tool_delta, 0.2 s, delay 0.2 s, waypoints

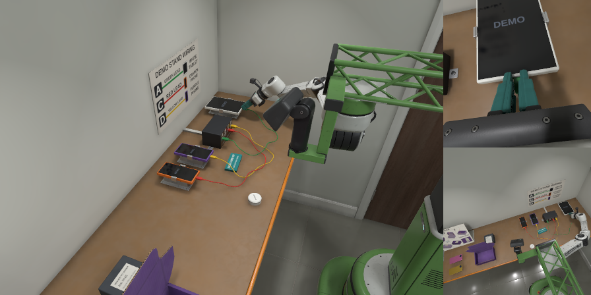R 124 853 1497, -66 70 26, 37 0 93, 12. Base. Camera 1740, 0 61 79, 100 1 0

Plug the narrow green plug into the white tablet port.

R499500499501500500516 B500500500
